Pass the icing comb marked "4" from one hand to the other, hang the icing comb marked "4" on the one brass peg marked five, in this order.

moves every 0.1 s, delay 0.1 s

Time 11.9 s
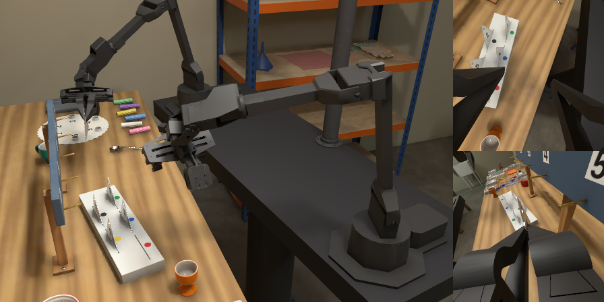C530 R396642545515539409401504486000 L467634472469578554586498551066

R485492496
hold
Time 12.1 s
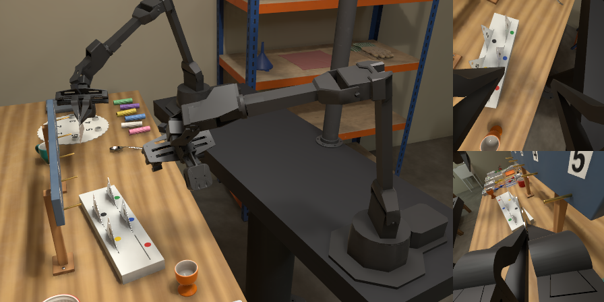C530 R393642545515538409401505486000 L467634472469578554586498551066

hold
hold
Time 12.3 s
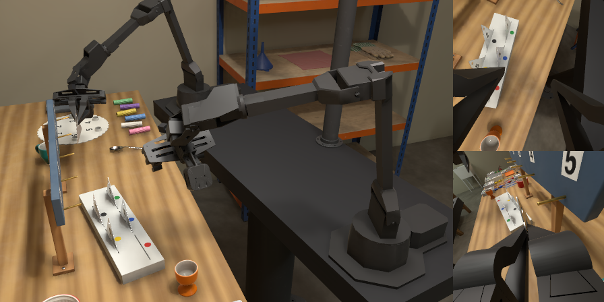C530 R392642545515538409401505486000 L467634472469578554586498551066

hold
R496491498
R495491497
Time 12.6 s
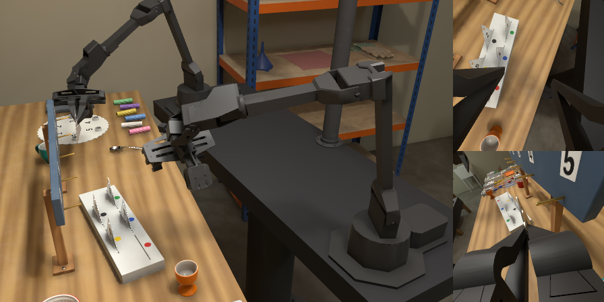C530 R392642545515538409401505486000 L467634472469578554586498551066

R493491496498500500500
R491492496
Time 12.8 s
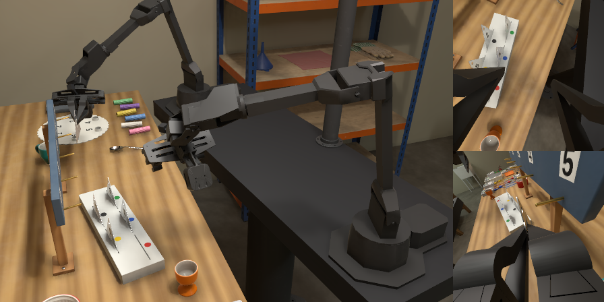C530 R392642545515538409401505486000 L467634472469578554586498551066

R490492495
R488492494
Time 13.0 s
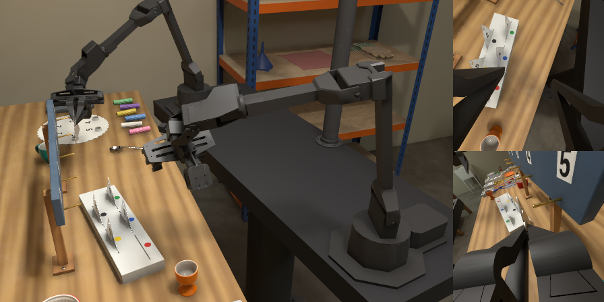C530 R390642544516538409401506485000 L467634472469578554586498551066

R488491494
R487492495498499501500
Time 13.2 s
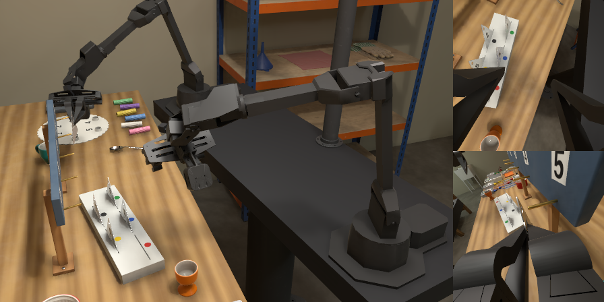C530 R389642543516537409401506486000 L467634472469578554586498551066

R486492495
R485493496
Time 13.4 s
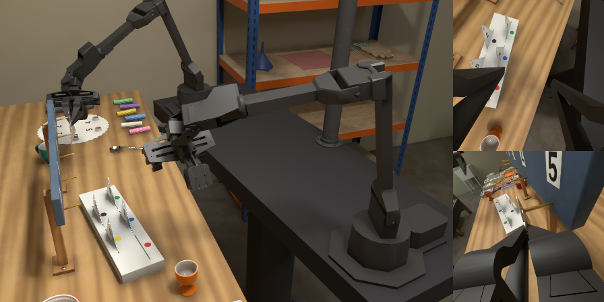C530 R387643542516537409401506485000 L467634472469578554586498551066

R485493496498500502500
R487494496
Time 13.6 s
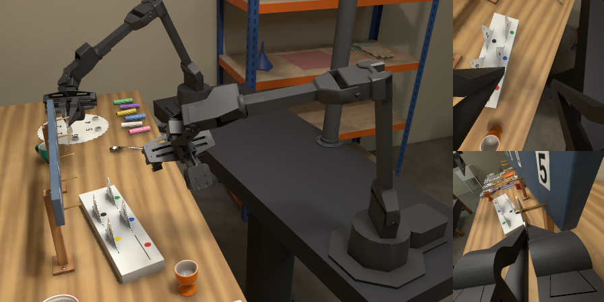C530 R385643542516537409401506485000 L467634472469578554586498551066

R490494496
R493494497
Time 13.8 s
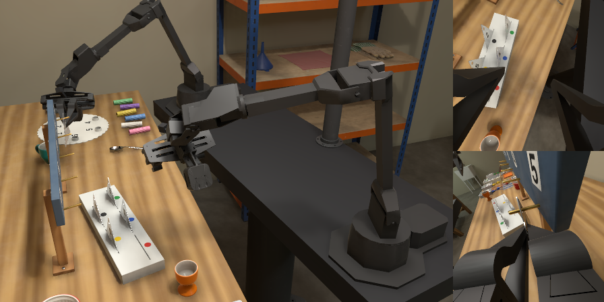C530 R384643542516537409401506485000 L467634472469578554586498551066

hold
hold
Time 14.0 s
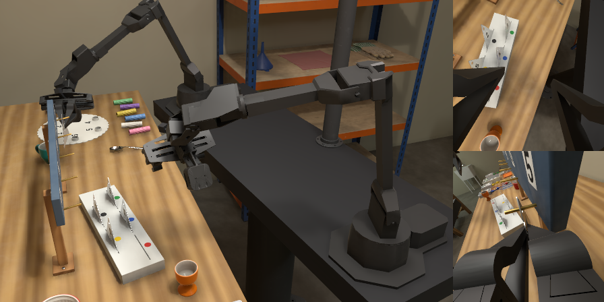C530 R384644541516537409401506485000 L467634472469578554586498551066

hold
R497491498498500501513
hold
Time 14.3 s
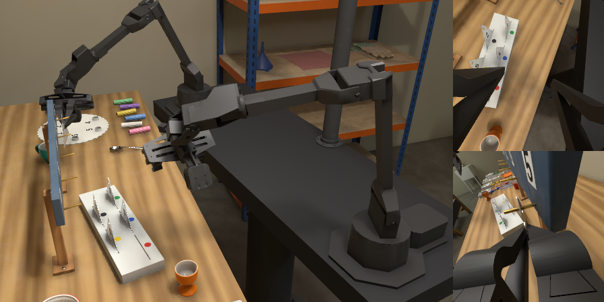C530 R384644541516537409401506485005 L467634472469578554586498551066

hold
hold
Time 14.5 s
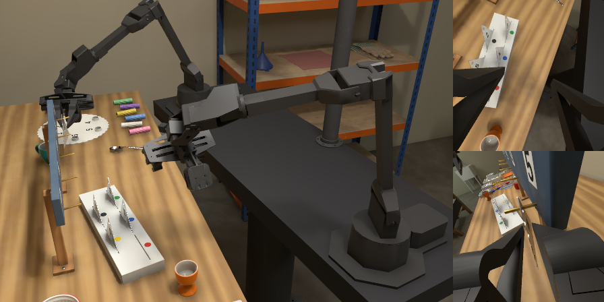C530 R384644541517537409401506484012 L467634472469578554586498551066

R497487500498501502500
R499481504498501503500
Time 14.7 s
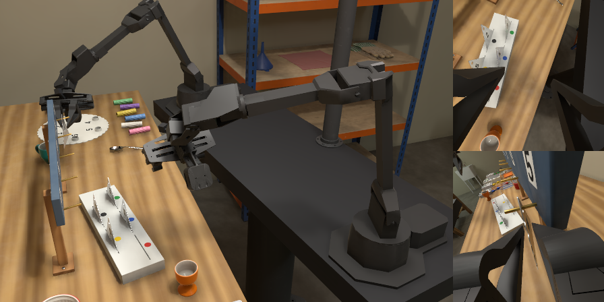C530 R384644541517537409401506484012 L467634472469578554586498551066

R499476510
R499473517
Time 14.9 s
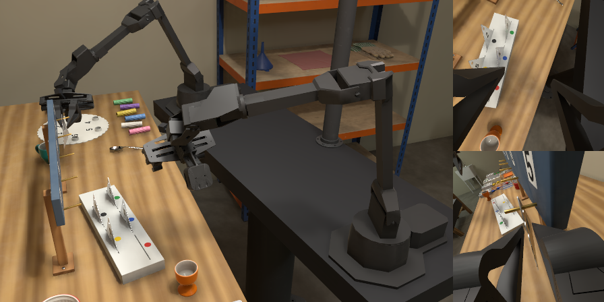C530 R384644542517537409401506484013 L468634472469578554586498551066

R498468524
R498466530
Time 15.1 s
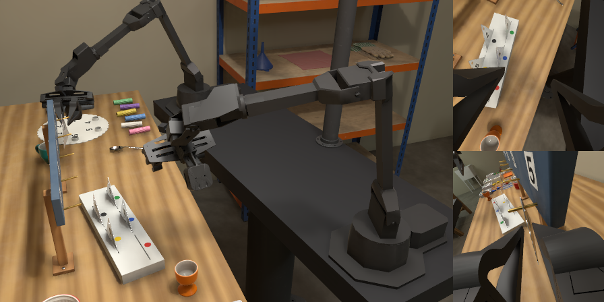C530 R384642545516537409401505485013 L468634472469578554586498551066

R500464535498500503540
R504462540498500503540
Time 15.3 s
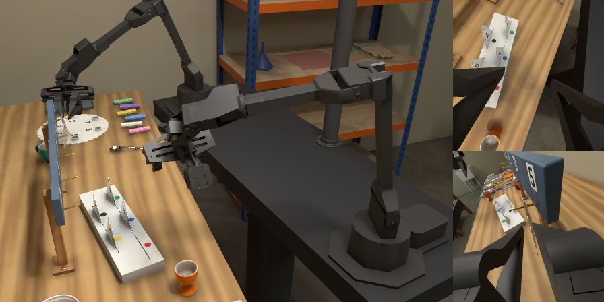C530 R383639550516537408401505485028 L468634472469578554586498551066

R507462541498500503538
R510462539
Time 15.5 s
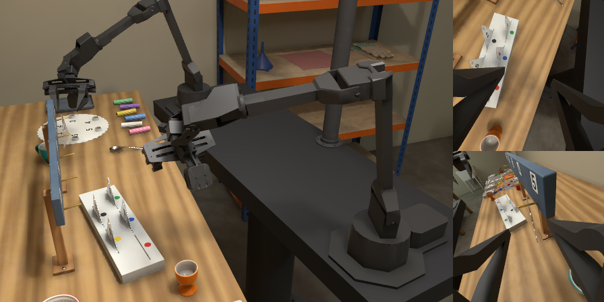C530 R384635557516537408401505485063 L468634472469578554586498551066

R511466533
R511471524
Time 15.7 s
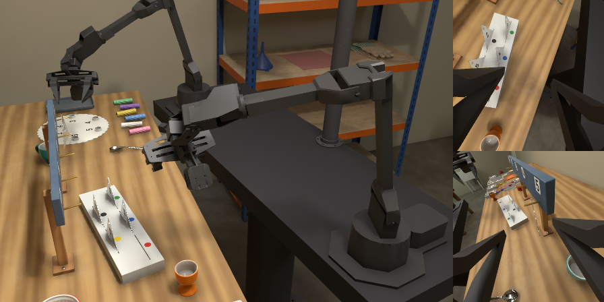C530 R385631562515537408401505485066 L468634472469578554586498551066

R509478515
R506483508
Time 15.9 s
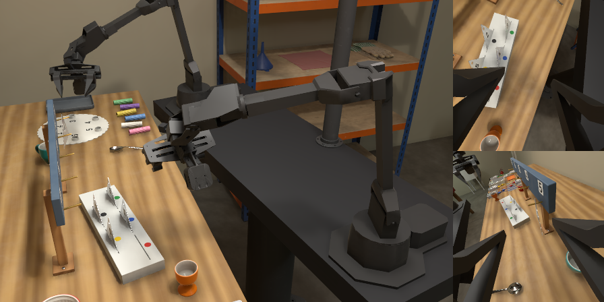C530 R386629565516537408401505485066 L468634472469578554586498551066

R504486504
hold
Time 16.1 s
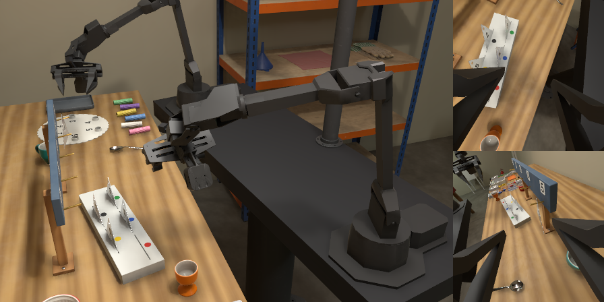C530 R387628566516537408401505485066 L468634472469578554586498551066

hold
hold
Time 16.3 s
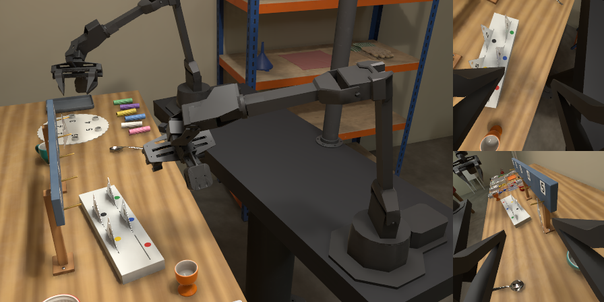C530 R387628566516537408401505485066 L468634472469578554586498551066

hold
hold
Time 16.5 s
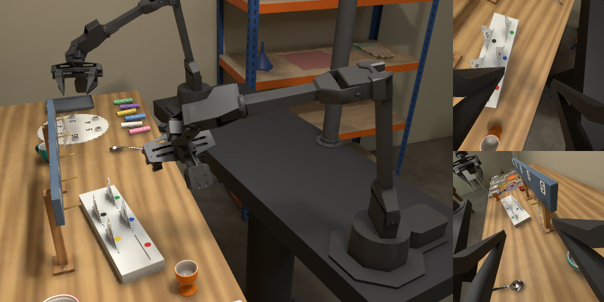C530 R387628566516537408401505485066 L468634472469578554586498551066

hold
hold
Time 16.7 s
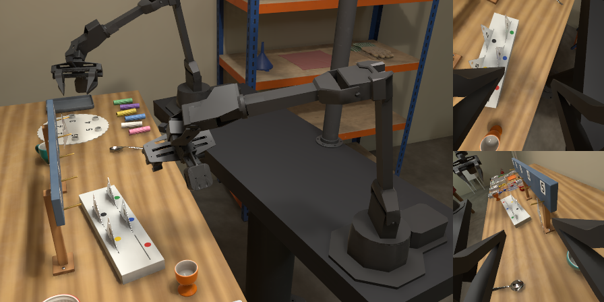C530 R387628566516537408401505485066 L468634472469578554586498551066

hold
hold
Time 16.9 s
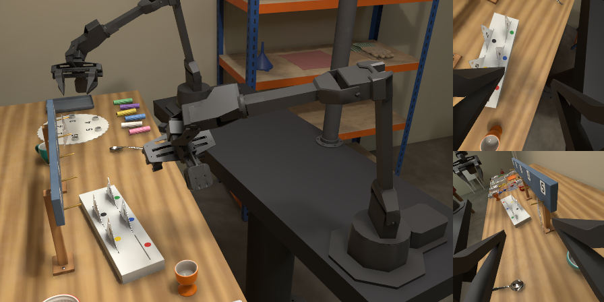C530 R387628566516537408401505485066 L468634472469578554586498551066

done
